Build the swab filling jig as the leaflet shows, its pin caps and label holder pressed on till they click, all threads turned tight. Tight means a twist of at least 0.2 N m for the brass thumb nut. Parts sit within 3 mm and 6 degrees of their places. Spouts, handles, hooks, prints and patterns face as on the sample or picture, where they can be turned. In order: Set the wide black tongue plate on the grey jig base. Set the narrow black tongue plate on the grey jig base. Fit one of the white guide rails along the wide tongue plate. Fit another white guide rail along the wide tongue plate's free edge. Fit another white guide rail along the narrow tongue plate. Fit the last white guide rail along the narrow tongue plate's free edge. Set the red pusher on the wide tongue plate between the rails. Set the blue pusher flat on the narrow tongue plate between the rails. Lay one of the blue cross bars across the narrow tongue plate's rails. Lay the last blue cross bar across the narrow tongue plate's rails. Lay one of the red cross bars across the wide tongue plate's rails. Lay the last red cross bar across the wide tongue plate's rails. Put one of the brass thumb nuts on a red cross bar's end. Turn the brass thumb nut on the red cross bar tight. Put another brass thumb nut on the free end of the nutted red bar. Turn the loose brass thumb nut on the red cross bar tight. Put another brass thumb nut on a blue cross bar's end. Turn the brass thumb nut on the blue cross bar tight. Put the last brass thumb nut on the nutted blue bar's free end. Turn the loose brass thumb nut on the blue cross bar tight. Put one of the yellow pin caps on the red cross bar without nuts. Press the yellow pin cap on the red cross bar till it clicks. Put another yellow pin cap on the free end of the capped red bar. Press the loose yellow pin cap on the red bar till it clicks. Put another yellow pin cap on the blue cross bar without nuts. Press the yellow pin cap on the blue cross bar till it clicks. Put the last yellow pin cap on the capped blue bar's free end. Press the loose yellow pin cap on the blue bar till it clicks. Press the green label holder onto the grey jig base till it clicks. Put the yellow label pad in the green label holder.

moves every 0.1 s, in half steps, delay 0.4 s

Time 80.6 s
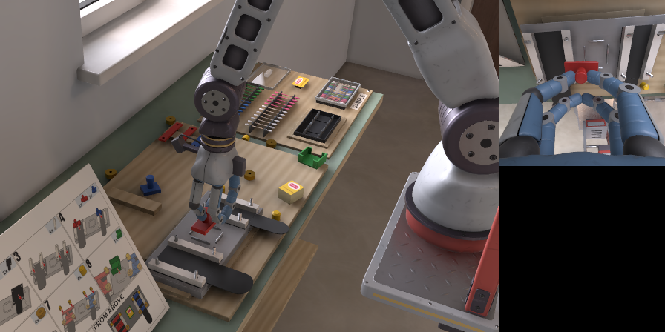C534 R490698490500600500543500590012t518485646i518514646m482505643r482493643e530549485

hold
R500500500
hold
hold
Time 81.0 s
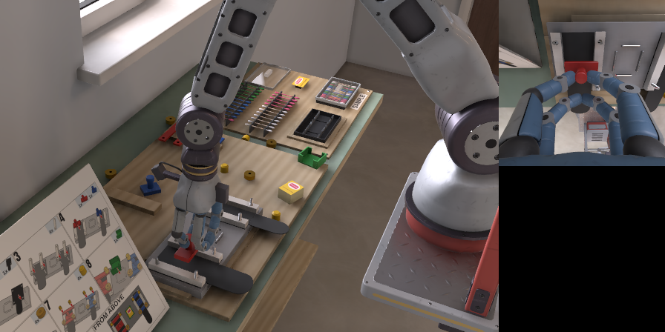C534 R484705480500600501540499592012t518485646i518514646m482505643r482493643e523554477

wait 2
R496504499
R496506499
R497508498
R500510500
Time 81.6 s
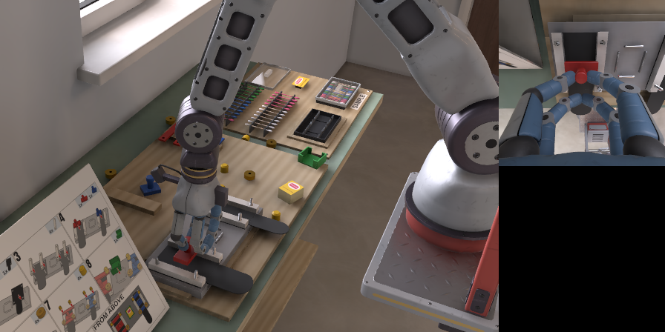C534 R484705480500600500540500592012t518485646i518514646m482505643r482493643e522555477

R500512500
R500510500
R500508500
R500508500
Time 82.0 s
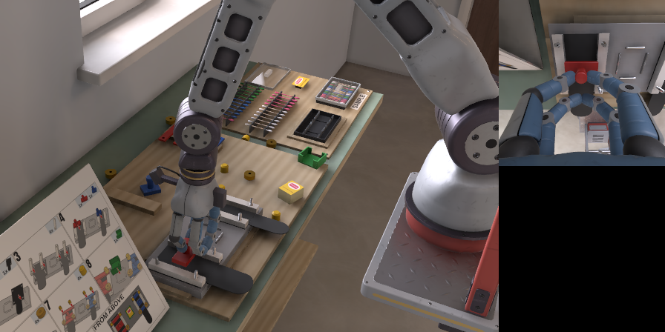C534 R483706480500600500540500592012t518485646i518514646m482505643r482493643e521556477

R500510500
R500508500
hold
hold
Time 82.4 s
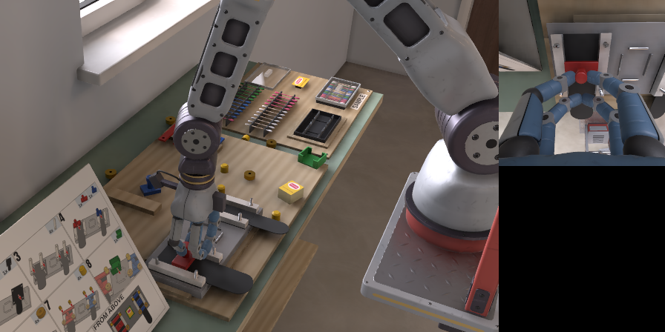C534 R483708480500600500540500592012t518485646i518514646m482505643r482493643e519558477

Rt500508497i500488496m500494497r500506498
Rt500503499i500496499m500498499r500502499
Rt500499500i500501500m500501500r500499500
hold
Rt500499500m500501500r500499500
